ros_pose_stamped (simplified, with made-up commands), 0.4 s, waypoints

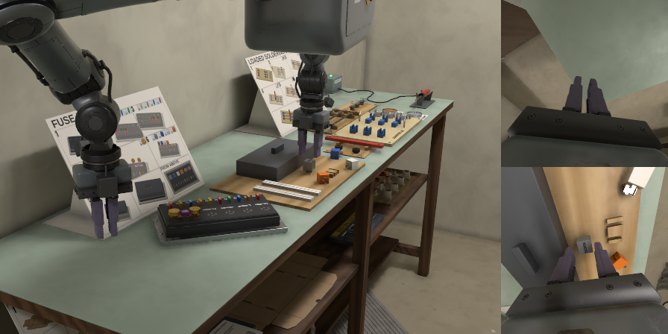R 146 -571 72, 0 0 -100, -99 15 0, 36. L 301 260 152, 0 0 -100, -71 -71 0, 14. Base. Camera -324 1191 649, 33 -89 -33, -94 -35 1
right_pose: {position: {x: 0.1463, y: -0.5711, z: 0.0724}, orientation: {x: -0.651, y: 0.759, z: 0.000, w: 0.002}}
right_gripper: {position: 0.0365}
left_pose: {position: {x: 0.3006, y: 0.2595, z: 0.1517}, orientation: {x: 0.924, y: -0.383, z: 0.002, w: 0.001}}
left_gripper: {position: 0.0140}
base: {forward: 0.0000, left: 0.0000, turn_left: 0.000}

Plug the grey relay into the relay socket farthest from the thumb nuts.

right_pose: {position: {x: 0.1465, y: -0.5691, z: 0.0429}, orientation: {x: -0.654, y: 0.756, z: -0.003, w: 0.001}}
base: {forward: -0.0001, left: -0.0002, turn_left: 0.000}
